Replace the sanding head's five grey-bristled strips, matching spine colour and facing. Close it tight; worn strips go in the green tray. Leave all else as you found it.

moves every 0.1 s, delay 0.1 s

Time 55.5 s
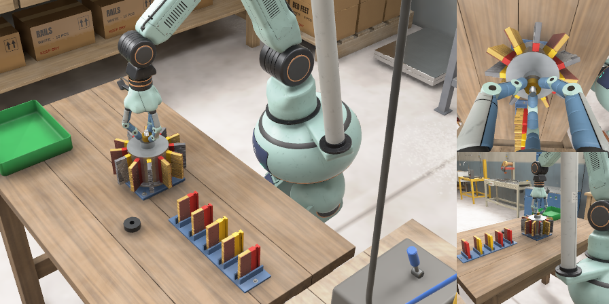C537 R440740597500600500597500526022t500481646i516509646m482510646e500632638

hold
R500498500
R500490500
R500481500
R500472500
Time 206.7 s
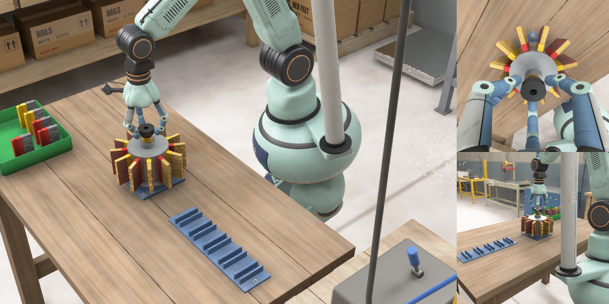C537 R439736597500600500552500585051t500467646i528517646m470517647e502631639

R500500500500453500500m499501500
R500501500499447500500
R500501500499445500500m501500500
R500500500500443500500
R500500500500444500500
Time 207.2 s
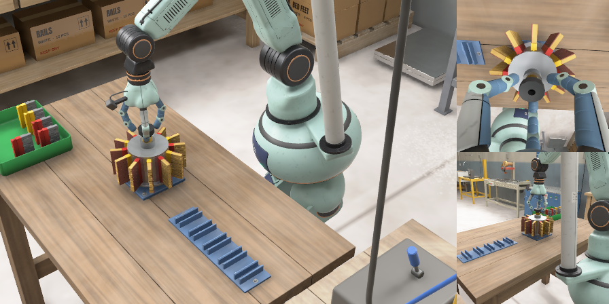C537 R439736597500600500458500591053t500466646i530518646m470518646e502631639

R500500500499445500500
R500500500499444500500
R500500500499443500500
R500500500500443500500
R500500500500444500500
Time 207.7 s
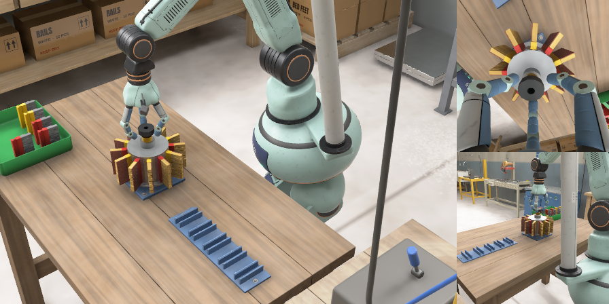C537 R439736597500600500400500509053t500466646i530518646m470518646e502631639

R500500500499445500500
R500500500499443500500
R500500500500444500500
R500500500500443500500
R500500500500444500500
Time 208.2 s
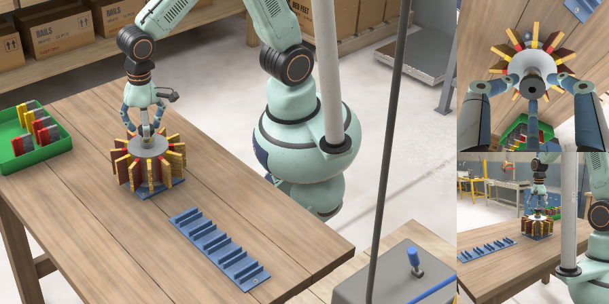C537 R439736597500600500443500418053t500466646i530518646m470518646e502631639

R500500500499444500500
R500500500499444500500
R500500500500443500500
R500500500500443501500
R500500500500444500500
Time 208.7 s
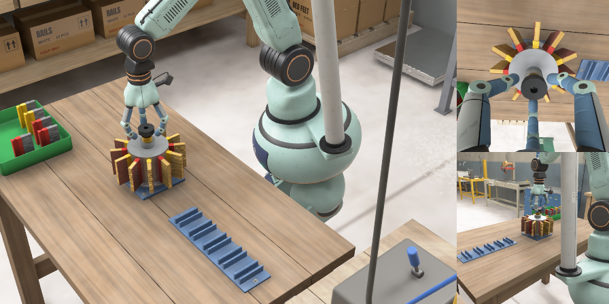C537 R439736597500600500543500410053t500466646i530518646m470518646e502631639

R500500500500444500500
R500500500499443500500
R501500500499444500500
R500500500500446500500
R500500500500449500500
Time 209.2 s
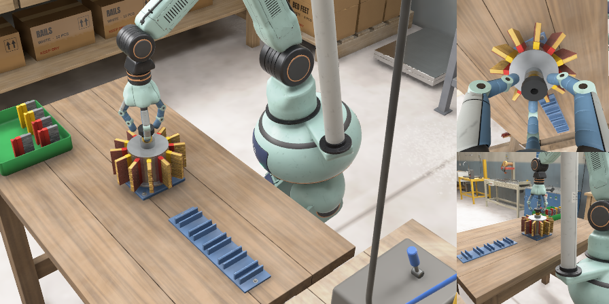C537 R440736597500600500600500492053t500466646i530518646m470518646e502631639

R500500500500460500500
R500500500499473500500
R500500500499486500500
hold
hold
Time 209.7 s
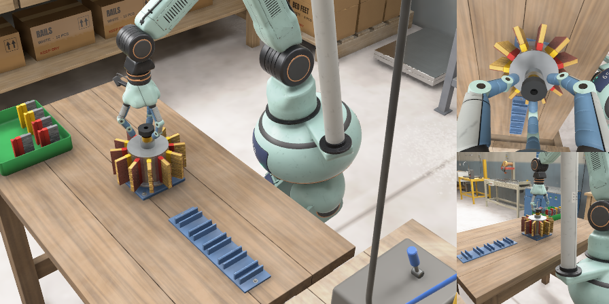C537 R440736597500600500594500535053t500466646i530518646m470518646e502631639

R500500500500501501500t500505500i496497500m504497500
R500500500500502501500t500511500i491494500m510494500
R500499500500502500500t500511500i491495500
R500499500500504499500t500501500i498499500m502499500
R500500500500511500500t500502498i493496497m507496496
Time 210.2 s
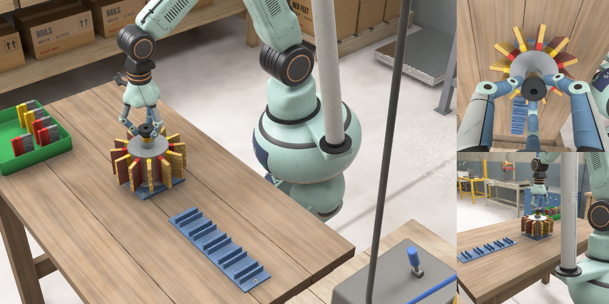C537 R440736597500600499595500532040t500474647i525514647m475515647e502631639

R500500500501521500500t500508496i486493494m514491493
R500500500501535500500t500511495i483491492m517489492
R499500500500547500500t500512495i482491492m517488492
R499499500500554500500m517488491
R499499499500555500500
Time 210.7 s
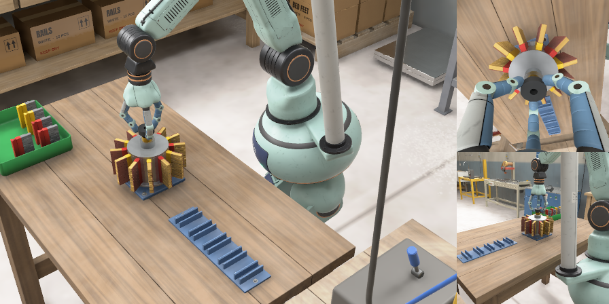C537 R440736597500600500593500463037t500475645i524512646m477515646e502631639

R499499499500555500500
R499499499500557500500i481493491m516488492
R499499499500556500500
R499499499501557500500
R498499499500557500500
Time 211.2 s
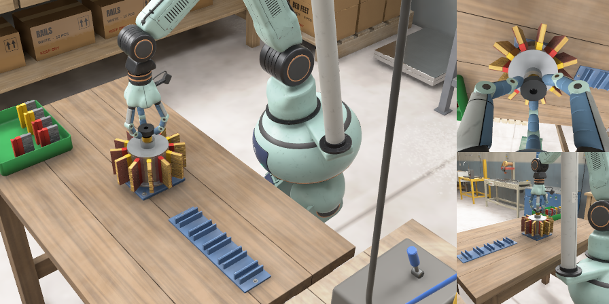C537 R440736597500600500514500401037t500474645i525512645m478515645e502631639

R498499499500556500500
R498499499500556500500t500513495i480494492m514489493
R498499499500556500500
R498499500500556500500
R498499500500556500500
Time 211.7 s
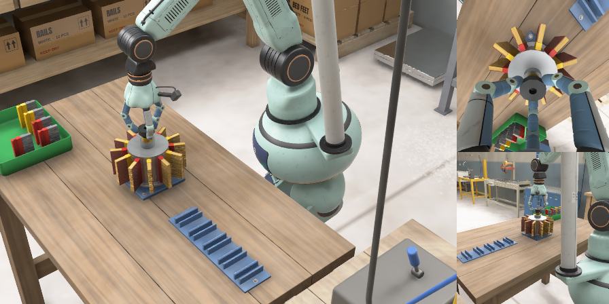C537 R440736597500600500421500439037t500474646i525511645m478514645e502631639

R498499500500556500500
R498499500500556500500i481495492
R498499500500557500500
R498499500501556501500
R498499500501557501500
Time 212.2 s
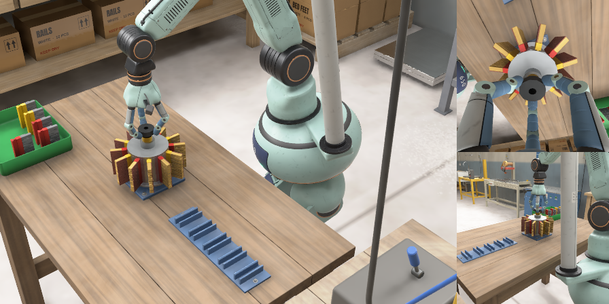C537 R440736597500600500407500538037t500473646i523511645m476513646e502631639

R498499500500557500500
R498499501500556500500t500514494i483495493m517490492
R499499501500556500500
R499499500501557500500
R499499500501556500500i485493493m518491492
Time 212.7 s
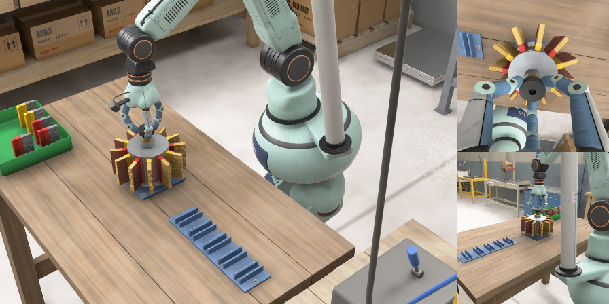C537 R440737597500600500487500599037t500474645i522513645m475513646e502631639

R499499500501555500500
R499499500500550501500
R499499500500540501500
R499499500500527500500
R499499500500514500500
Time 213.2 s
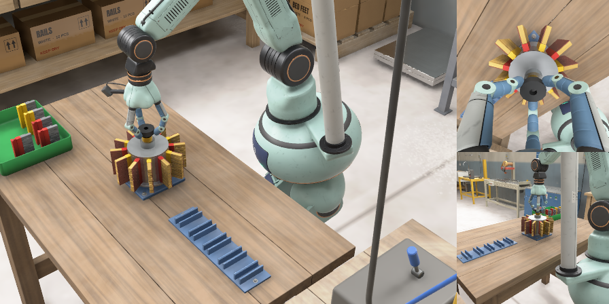C537 R440737597500600500563500578037t500475645i523513645m476514646e502631639

hold
hold
R499499500500499500500t500509497i488494495m514491494
R499499500500498500500t500503499i496498498m505497498
R499499500500497500500t500499500i501500500m499501500
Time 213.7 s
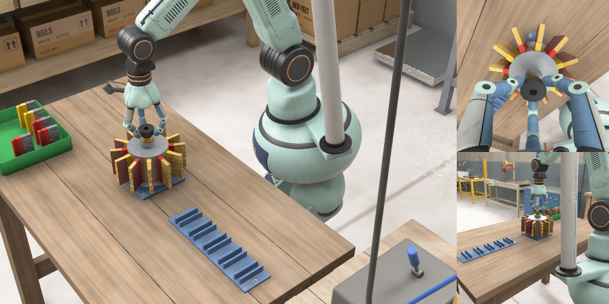C537 R440737597500600500566500575038t500475645i523513645m475515646e502631639

R499499500500496500500t500497500i503501500m498502500
R500499500500489500500t500495500i504502500m497502500
R500500500500479500500t500496500
R500500500500465500500
R500500500500453500500
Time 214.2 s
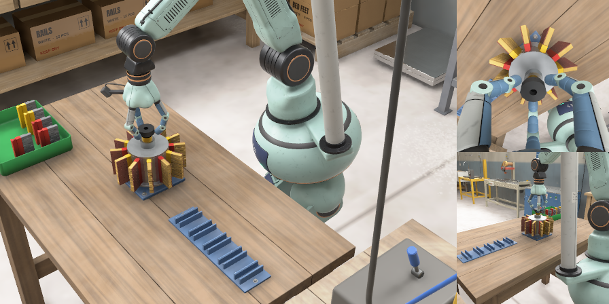C537 R439736597500600500538500592047t500470645i528516646m472517646e502631639

R500500500500447500500t500498500m499500500
R500500500499445500500t500497501i501501501
R500500500499444500500i502501501
R500500501500444500500t500498501
R501500500500443500500
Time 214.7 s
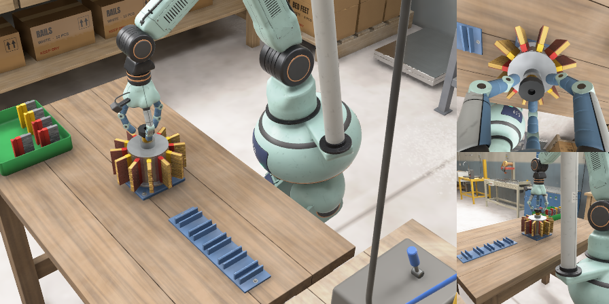C537 R439736597500600500441500580051t500467646i529517646m471517646e502631639

R500500500499444500500m499500500
R500500500499443500500
R500500500500444500500
R500500500500444500500
R500500500499444500500
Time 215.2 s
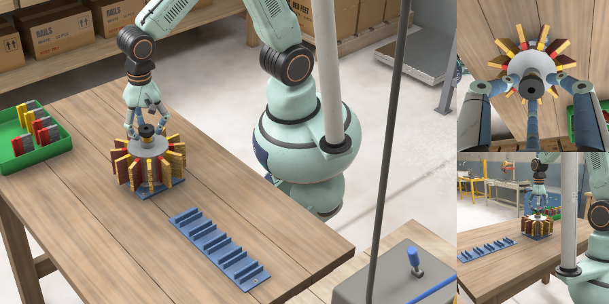C537 R440736597500600500401500488052t500466646i529517646m470517646e502631639

R500500500499444500500
R500500500500444500500
R500500500500443500500
R500500500500444500500
R500500500500444500500
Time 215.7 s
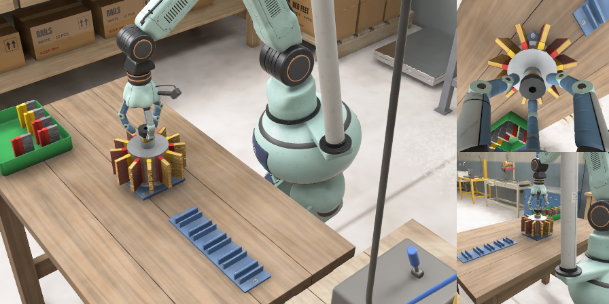C537 R440736597500600500462500408052t500466646i529517646m470517646e502631639

R500500500499444500500
R500500500499444500500
R500500500500443501500
R500500500500444501500
R500500500500444500500
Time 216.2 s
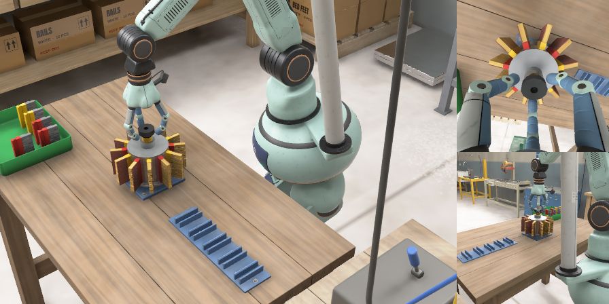C537 R440736597499600500561500421052t500466646i529517646m470517646e502631639

R500500500500444500500
R500500500500444500500
R500500500499445500500
R500500500499449500500
R500500500500460500500
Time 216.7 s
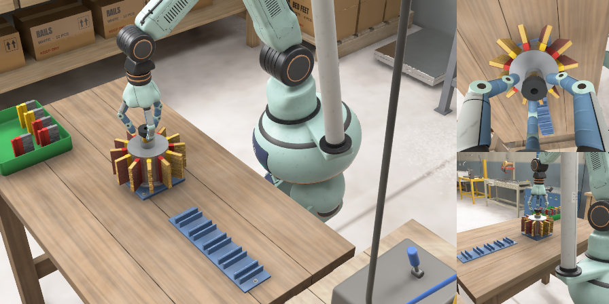C537 R440736597500600500599500511052t500466646i529517646m470517646e502631639

R500500500500473500500
R500500500500487500500
R500500500500496500500
hold
hold
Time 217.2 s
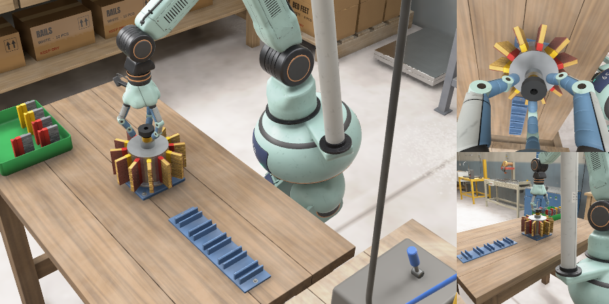C537 R440736597500600500594500535052t500466646i529517646m470517646e502631639

R500500500500501500500t500511500i490495500m510495500
R500500500500502500500
R500500500500502500500t500501500i498499500m502499500
R500500500500504500500t500503498i492495497m508496497
R500501500500511500500t500510495i484491492m515491492
R500500500500521500500t500515494i479488490m521488490
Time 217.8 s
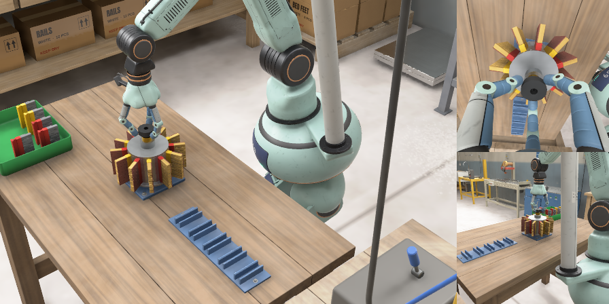C537 R440736597500600500596500530039t500474646i525513647m475514646e502631639

R499500500500535500500i479490490
R499500500500547500500m519488491
R499499500501554500500m518488491
R499499499501555500500i479491490
R499500499500557500500
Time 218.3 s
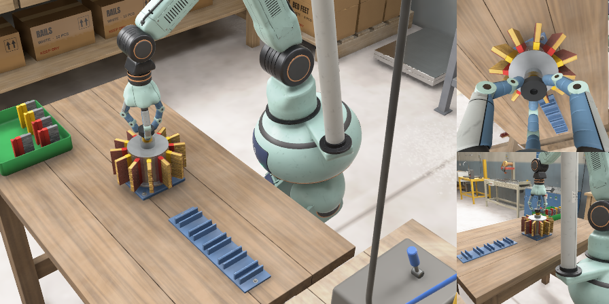C537 R440737597500600500593500464037t500475645i524512646m477514646e502631639

R499499499500557500500
R499499499500557500500
R499500499501557500500
R499499499500557500500i478493490m516488492
R498499499500556500500
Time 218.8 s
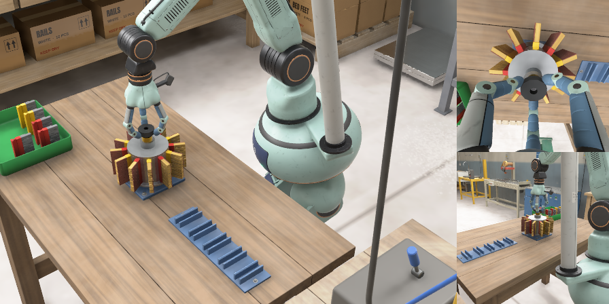C537 R440737597500600500504500400037t500475645i525511646m478514646e502631639

R498499499500557500500
R498499499500556500500
R498499499500557500500
R498499499500556500500
R498499500500557500500t500514494i478494491
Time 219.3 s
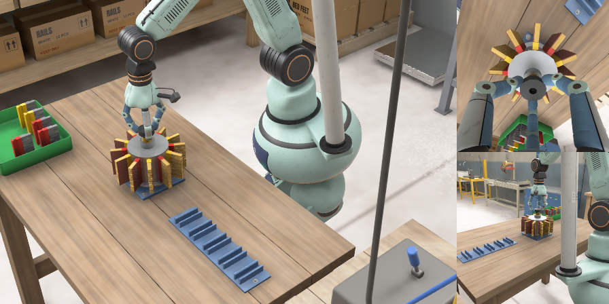C537 R440737597500600500415500447037t500474646i524511646m477513646e502631639

R498499500500556500500
R498499500501556500500
R498499500501556500500
R498499500500556500500t500515494i480494492m518491492
R498499501500557501500
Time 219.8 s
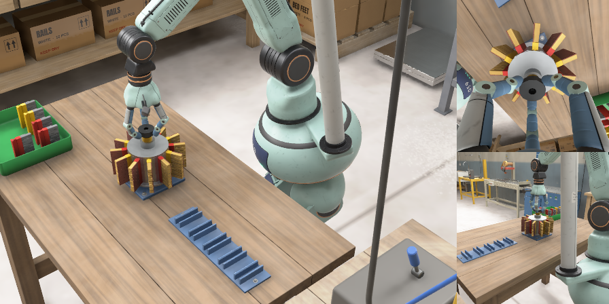C537 R440737597500600500412500547037t500473646i523512646m475512646e502631639

R498499501501557501500
R499499500501556500500
R499499500500557500500
R499500501500557500500i482493492m520491491
R499499501500554500500
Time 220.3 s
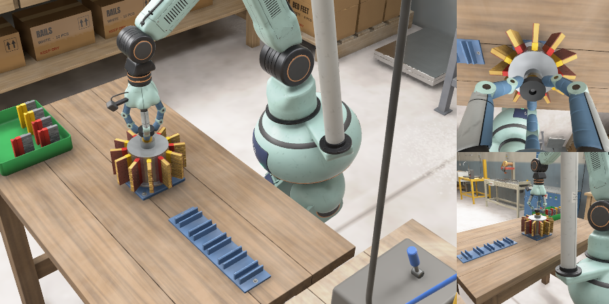C537 R440737597500600500498500600037t500474646i522513646m475512646e502631639

R499499500501551500500
R499500500501539500500
R499499500500527500500i482491491
R500499500500514500500
hold
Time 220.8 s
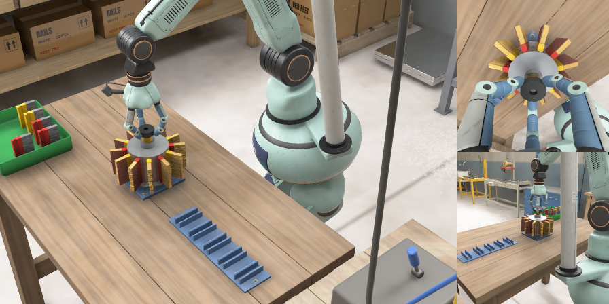C537 R440737597500600500565500576037t500475645i523513646m475514646e502631639

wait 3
R499499500
hold
hold
R499498500500499501500t500506497i490495496m511495496
Rt500499500i499500500m501500500
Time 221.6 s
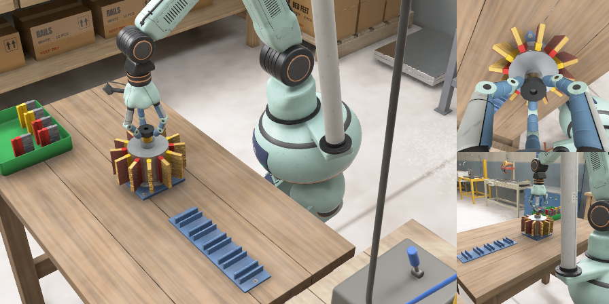C537 R440737597500600500566500575037t500475645i523513646m475514646e502631639

R500499500500498500500t500498500i502501500m498501500
R500499500500496500500t500496500i503502500m497502500
R500499500500488500500t500494501i505503500m496503500
R500500500500477500500t500494501i505503500m496503500
R500500500500462500500t500495501i504502500m498501500
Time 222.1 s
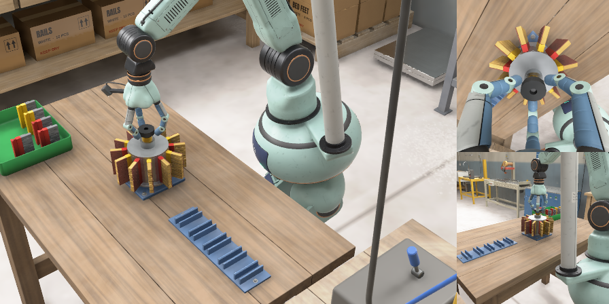C537 R439736597500600500550500586049t500469646i528517647m470517647e502631639

R500500500500449500500
R500499500499443500500
R500499500499441500500
R500500501500440500500
R500500500500439500500
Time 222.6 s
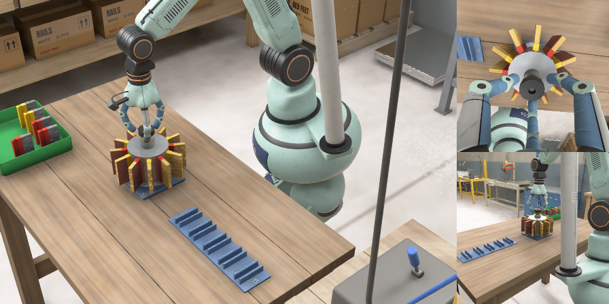C537 R439736597500600500451500587053t500466646i530517646m469517647e502631639

R500500500499440500500
R500499500499440500500
R500499500500440500500
R500500500500441500500
R500500500500441500500
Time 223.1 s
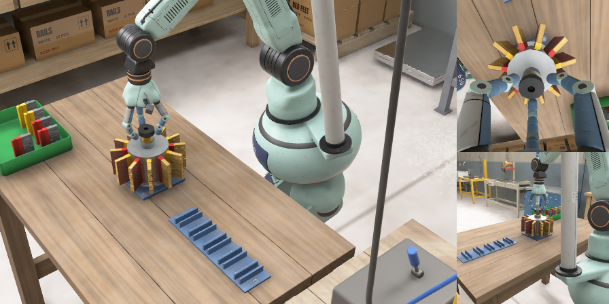C537 R440736597500600500400500494053t500466646i530517646m469517647e502631639

R500500500500440500500
R500499500499440500500
R500499500499440500500
R500499500500440500500
R500500500500440500500
